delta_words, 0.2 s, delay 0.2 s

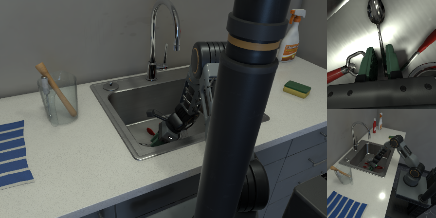R 5 720 872, -58 81 1, -2 -2 100, 18. Camera 741, 3 54 84, 100 -5 0

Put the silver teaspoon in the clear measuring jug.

R right 1 down 1 away 1 close 7
